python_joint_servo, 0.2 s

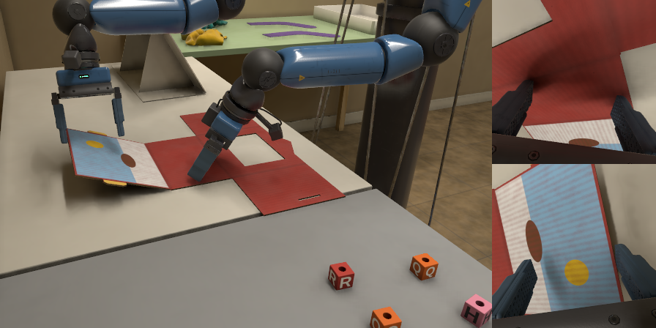R joints 19 28 64 22 -89 99, 612 -316 73, 18 33 -93, 88 -48 0, 94. L joints -38 13 75 13 -61 -26, 474 -150 20, 24 -43 -87, 87 49 0, 94. Torso joints 742. Base. Camera 1028 411 418, -69 -56 -46, -64 77 2
right.servo_j([0.340, 0.494, 1.119, 0.379, -1.555, 1.735])
right.gripper.move(0.094)
left.servo_j([-0.668, 0.228, 1.311, 0.220, -1.061, -0.451])
left.gripper.move(0.094)
torso.move(0.742)
base.move(0.000, 0.000, 0.000)

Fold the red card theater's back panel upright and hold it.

right.servo_j([0.365, 0.419, 1.296, 0.452, -1.635, 1.712])
left.servo_j([-0.669, 0.234, 1.282, 0.221, -1.039, -0.449])
